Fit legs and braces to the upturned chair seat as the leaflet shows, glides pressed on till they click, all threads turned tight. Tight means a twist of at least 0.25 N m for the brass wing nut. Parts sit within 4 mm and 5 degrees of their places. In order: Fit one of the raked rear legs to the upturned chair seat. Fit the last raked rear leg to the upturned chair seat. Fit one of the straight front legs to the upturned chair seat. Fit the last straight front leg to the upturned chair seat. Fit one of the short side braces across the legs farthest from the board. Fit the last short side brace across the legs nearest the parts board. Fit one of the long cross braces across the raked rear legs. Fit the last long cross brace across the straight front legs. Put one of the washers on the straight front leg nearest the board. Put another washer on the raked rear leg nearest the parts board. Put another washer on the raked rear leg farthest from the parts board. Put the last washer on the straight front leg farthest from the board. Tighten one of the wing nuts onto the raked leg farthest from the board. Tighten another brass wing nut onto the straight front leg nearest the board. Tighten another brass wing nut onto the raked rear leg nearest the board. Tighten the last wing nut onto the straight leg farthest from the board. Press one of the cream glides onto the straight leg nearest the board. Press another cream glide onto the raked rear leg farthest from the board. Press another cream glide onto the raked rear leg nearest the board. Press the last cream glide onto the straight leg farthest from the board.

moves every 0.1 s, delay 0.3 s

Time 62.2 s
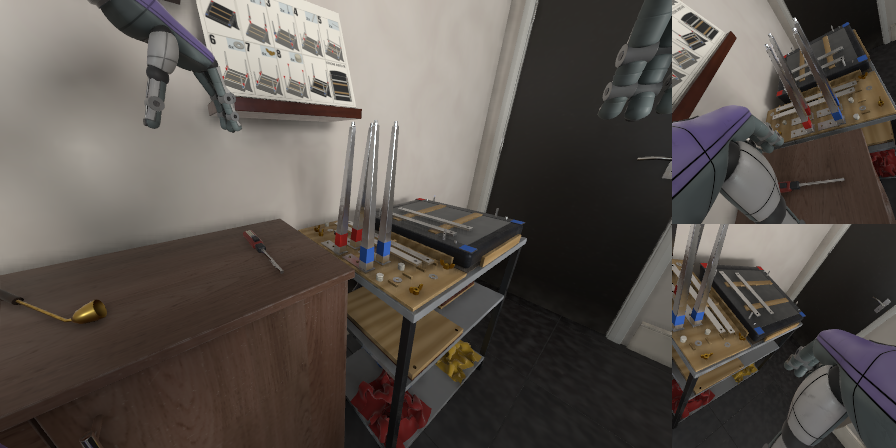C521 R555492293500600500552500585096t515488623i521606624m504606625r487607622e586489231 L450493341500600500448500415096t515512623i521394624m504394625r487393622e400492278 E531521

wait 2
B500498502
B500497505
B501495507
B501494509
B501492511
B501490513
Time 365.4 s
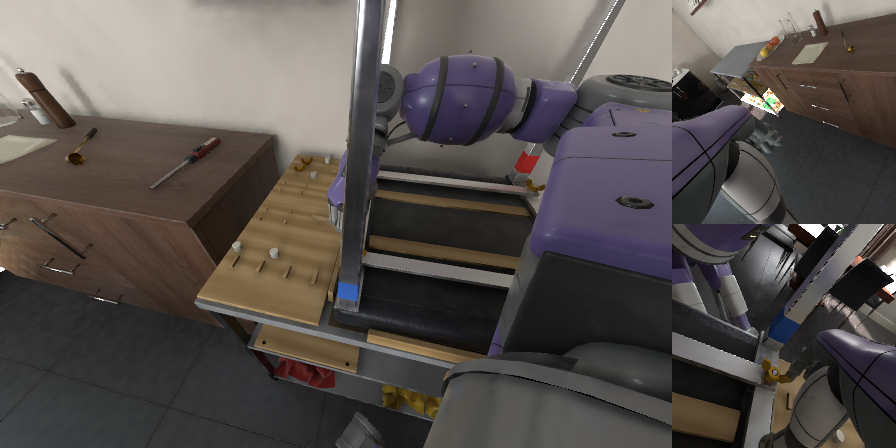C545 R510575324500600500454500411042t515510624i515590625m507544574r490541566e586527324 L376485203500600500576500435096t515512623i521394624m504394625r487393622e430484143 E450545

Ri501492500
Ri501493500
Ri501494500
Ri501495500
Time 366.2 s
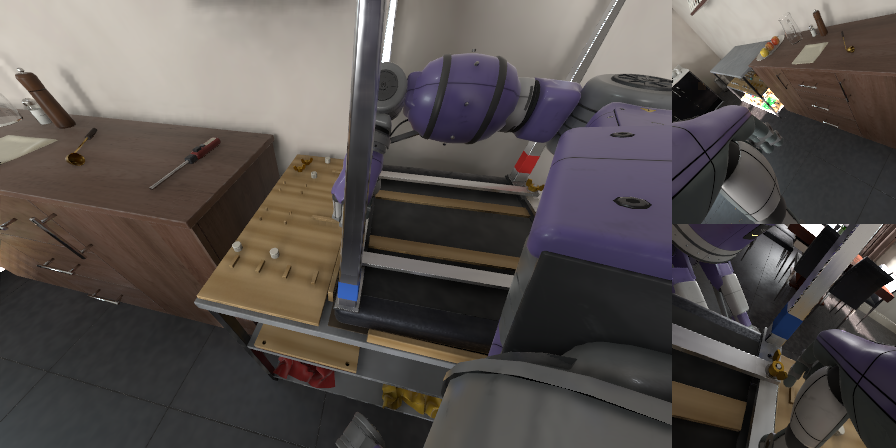C545 R511575325500600501454500411038t515510624i514582625m507544574r490541566e587527323 L376485203500600500576500435096t515512623i521394624m504394625r487393622e430484143 E450545

R516500493
R513500488
R507501484i501500501e510499491
R500501482i501502501e506502495
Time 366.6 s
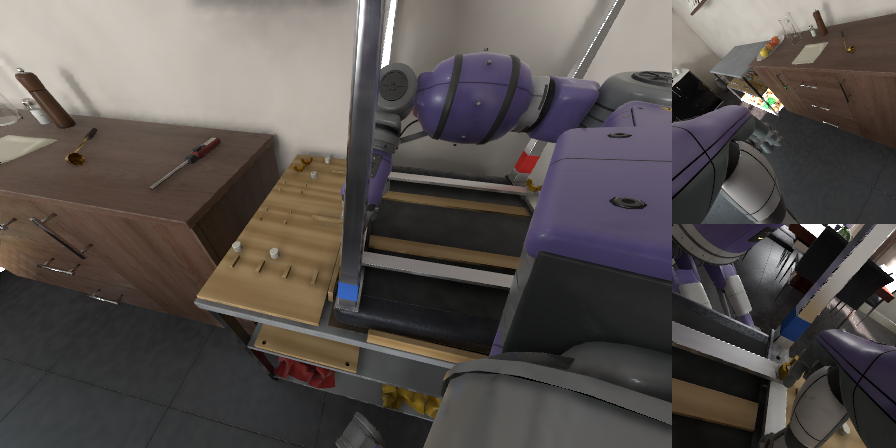C545 R516575325500600501454500411037t515510624i515581625m507544574r490541566e590526320 L376485203500600500576500435096t515512623i521394624m504394625r487393622e430484143 E450545

R494501483i501504501
R488501487i501506500
R483500493i500507500
R482500500i499507500
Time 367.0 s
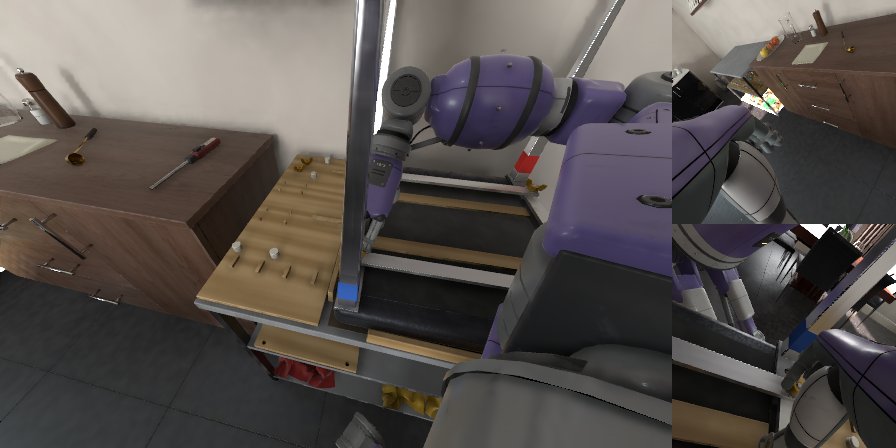C545 R518576318500600501454501411035t515510624i516578626m507544574r490541566e594525317 L376485203500600500576500435096t515512623i521394624m504394625r487393622e430484143 E450545

R484500507i499506500
R488500512i498505499
R493500516
R500500518i498500499
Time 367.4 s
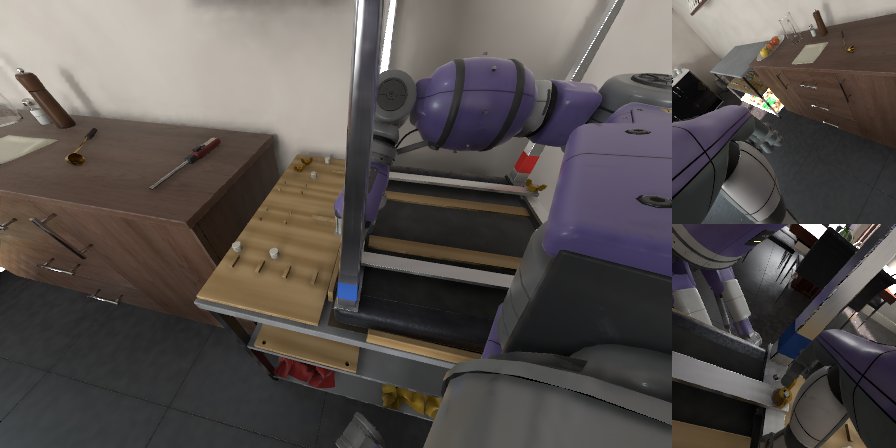C545 R512576317500600500454500411038t515510624i517583626m507544574r490541566e590526320 L376485203500600500576500435096t515512623i521394624m504394625r487393622e430484143 E450545

R506500517i498497500
R507500512i498494500
R505500506i499491500
Ri500489501
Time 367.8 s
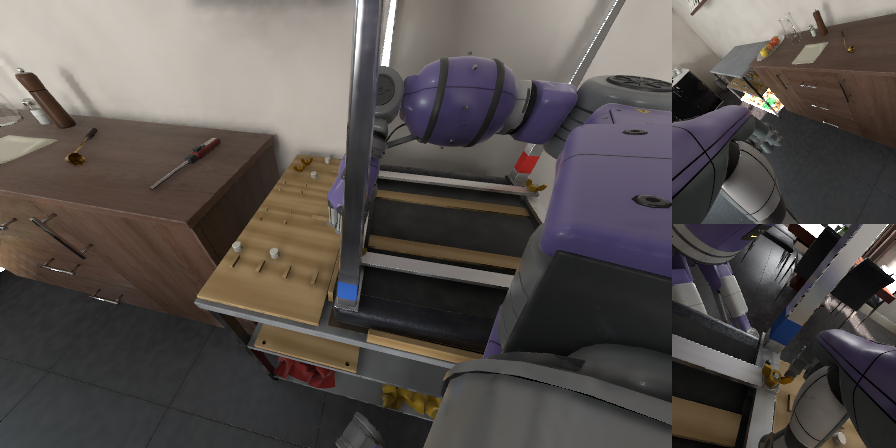C545 R510576323500600500454500411042t515510624i515591625m507544574r490541566e587527323 L376486203500600500576500435096t515512623i521394624m504394625r487393622e430484143 E450545

Ri501488501
Ri501486501
Ri502486500
Ri502485500
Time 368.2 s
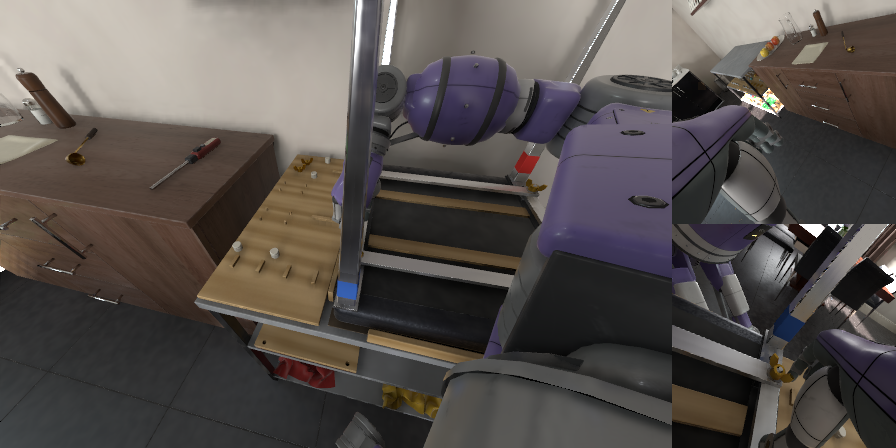C545 R511576325500600500454500411042t515510624i513591625m507544574r490541566e587527323 L376486203500600500576500435096t515512623i521394624m504394625r487393622e430484143 E450545

Ri502485500
R503500502i502485500
R508500504
R513500505i502486499
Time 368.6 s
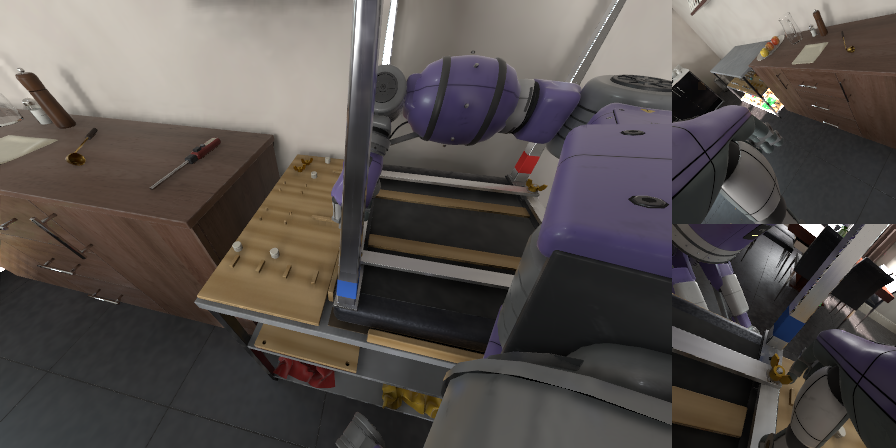C545 R511576325500600500454500411040t515510624i514587625m507544574r490541566e587527323 L376486203500600500576500435096t515512623i521394624m504394625r487393622e430484143 E450545

R516500504i503485499
R516500502i504484499
R513500500i505482499
Ri505480499
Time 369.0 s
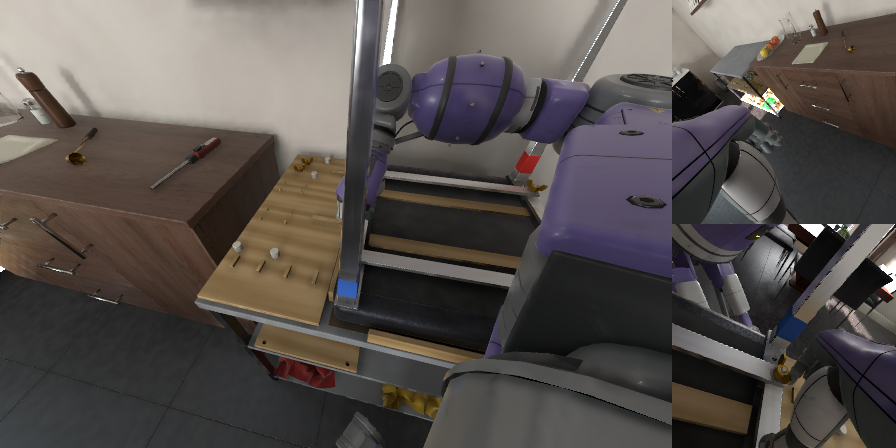C545 R514576326500600501453500411040t515510624i512587625m507544574r490541566e589527322 L376486203500600500576499435096t515512623i521394624m504394625r487393622e430484143 E450545

Ri506479499
Ri506479499
R507500500t500502500i505487501
R502501502t500508500i503487501
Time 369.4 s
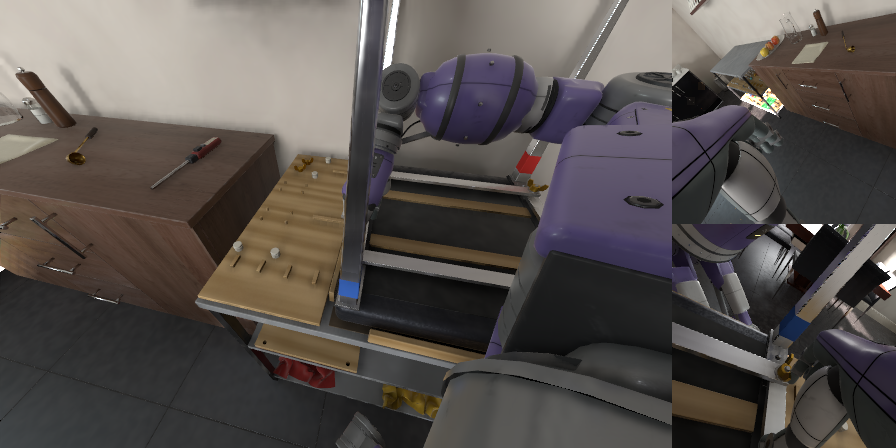C545 R515576326499600501452500412041t515510624i512588624m507544574r490541566e591526320 L376486203501600500576499435096t515512623i521394624m504394625r487393622e430484143 E450545

R497501504t500511500i503486501
R493500504t500510500i503487501
R492497502500499500500t500503500i502488500
R492487501500501500500t500501500i501494500
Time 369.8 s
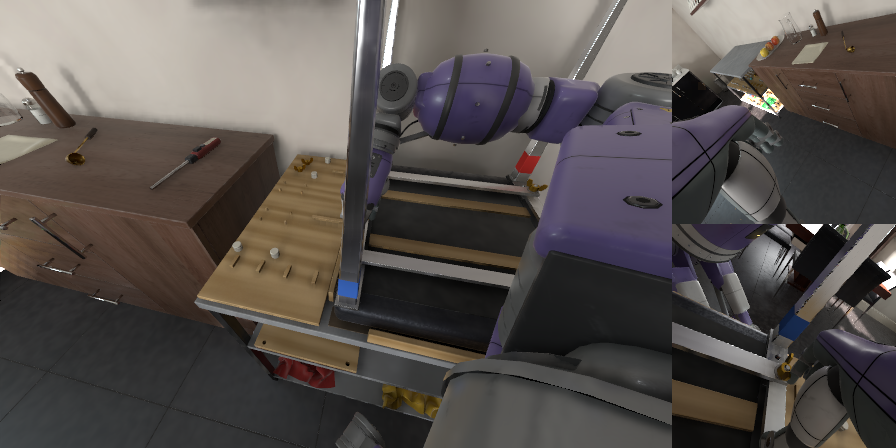C545 R514576326500600501452501412035t515515624i512585625m507544574r490541566e590526320 L376486203500600500576500435096t515512623i521394624m504394625r487393622e430484143 E450545

R492481504500505500500t500502500i500496500
R485490514500514500500t500503499i500496499
R477505525500522501500t501508498i501491498m500500498r500500498
R474515535500526501500t500501500i500501500m499500500r500499500
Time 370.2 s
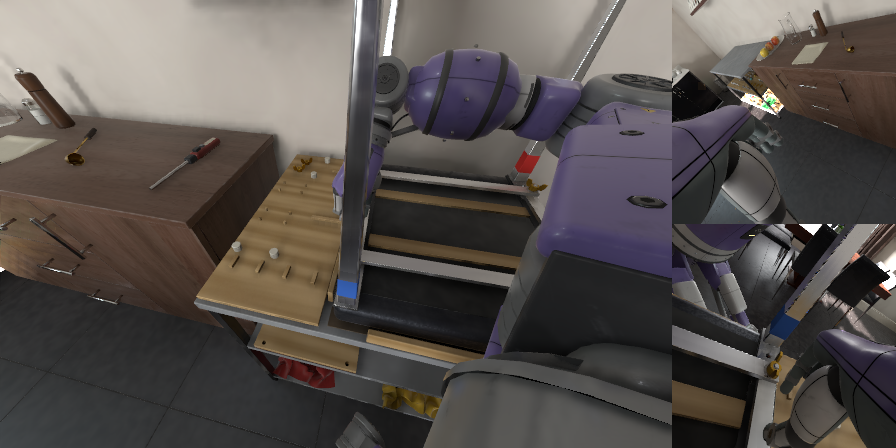C545 R511572328500600501452501412022t515521625i515571626m507544574r490541566e587527323 L376486203500600500576500435096t515512623i521394624m504394625r487393622e430484143 E450545

R475517540500527501500
R476516544500527501500i499504501r500500501
R477516548501528501500m500500501
R478515551501527500500t500499500
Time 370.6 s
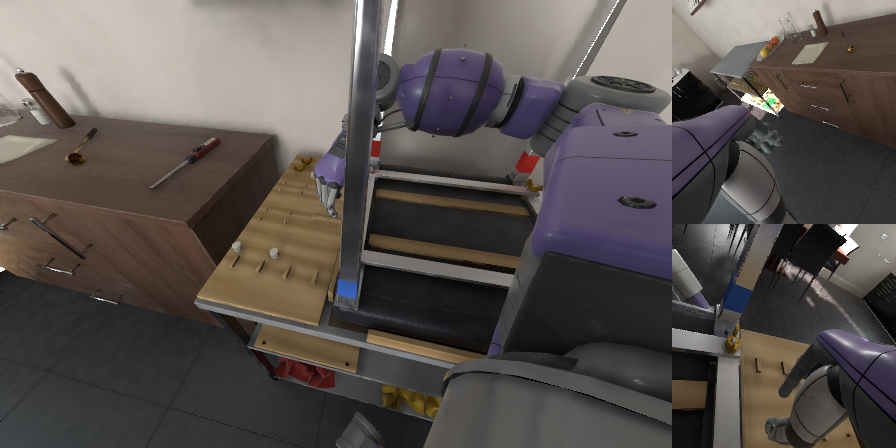C545 R502574339500600500427500431015t516525624i516568625m506544573r490540566e584528326 L376486203500600500576500435096t515512623i521394624m504394625r487393622e430484143 E450545

R479513553501528500500
R480511554501527501500e477504512
R480511556502528501500
R481508557502528500500
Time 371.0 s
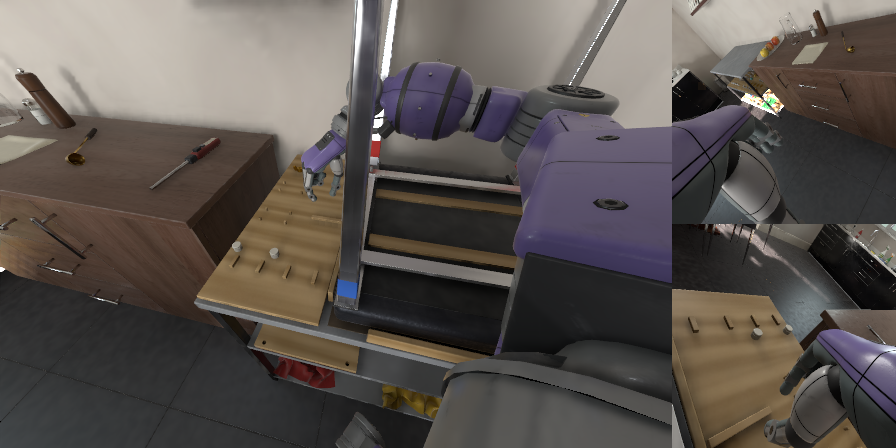C545 R492581359500600500406500465018t515524624i515570626m506544574r490540566e576531330 L376485203500600500576500435096t515512623i521394624m504394625r487393622e430484143 E450545

R481508557501527500500
R481506559501528500500
R481505558501528500500
R481503556501527500500e451500508
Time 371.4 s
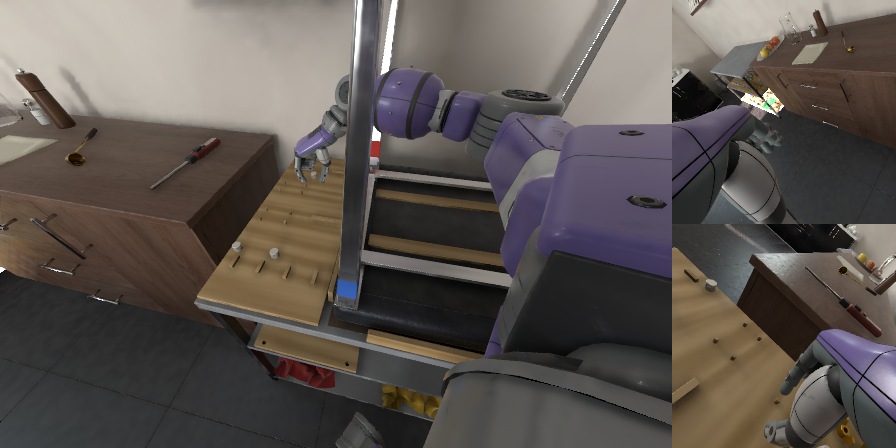C545 R484585382500600500400500504019t515523624i515570626m506544574r490540566e565534335 L376486203500600500576500435096t515512623i521394624m504394625r487393622e430484143 E450545

R482503552501525500500e446498505
R486504541502520500500
R490506529502515499500
R495504515501508499500
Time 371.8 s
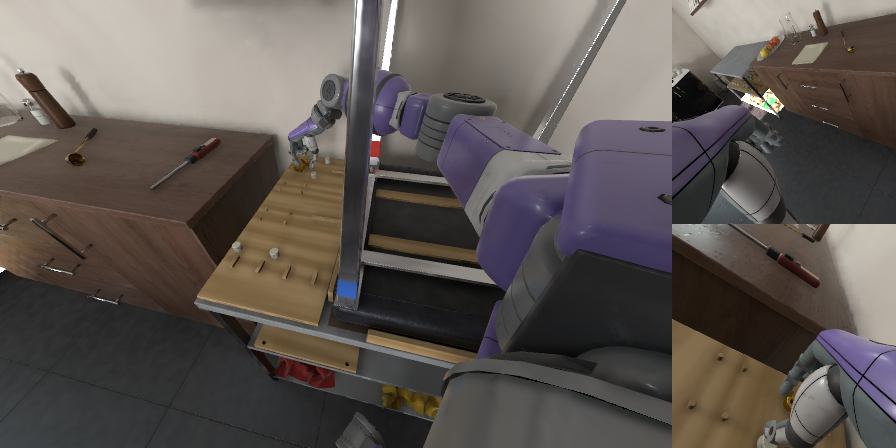C545 R477587406500600499409500541019t515523624i515570626m506544574r490540566e547536339 L376486203500600500576500435096t515512623i521394624m504394625r487393622e430484143 E450545

hold
hold
hold
R500501501501500500500
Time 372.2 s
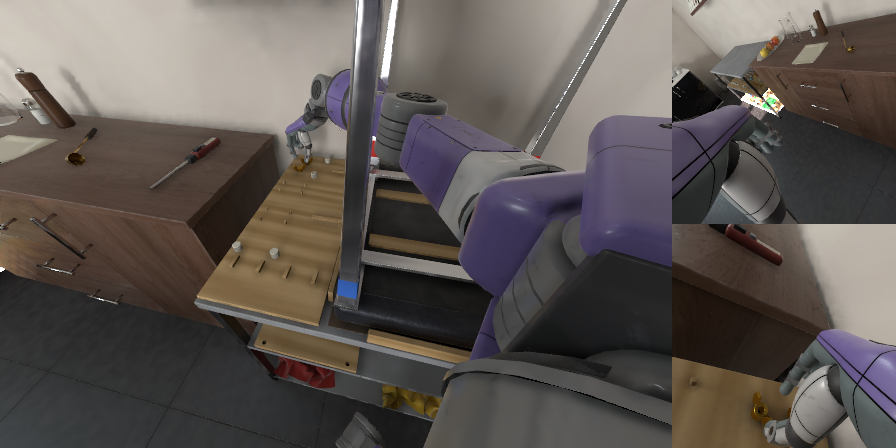C545 R473588416500600499418500557019t515523624i515570626m506544574r490540566e529536340 L376485203500600500576500435096t515512623i521394624m504394625r487393622e430484143 E450545

hold
R498504498
R496508494
R496512494
